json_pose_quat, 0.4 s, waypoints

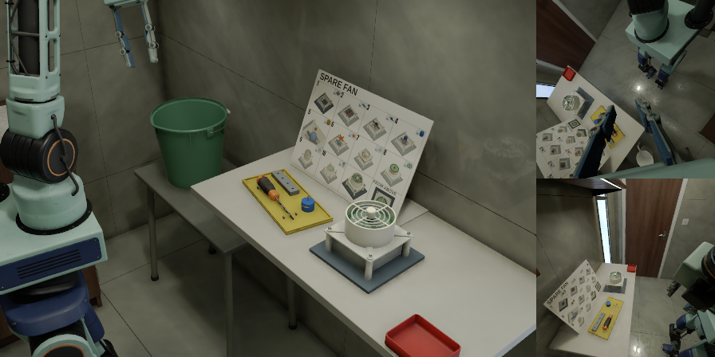R 311 209 450, -2 -45 -89, -83 51 -24, 44. Base. Camera -74 -1090 955, 41 74 -54, 87 -49 0
{"arm": {"position": [0.311, 0.209, 0.450], "rotation": [0.119, 0.454, -0.860, 0.200], "gripper": 0.044}, "base": [0.000, 0.000, 0.000]}

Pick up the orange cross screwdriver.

{"arm": {"position": [0.308, 0.208, 0.450], "rotation": [0.217, 0.600, -0.732, 0.238]}}
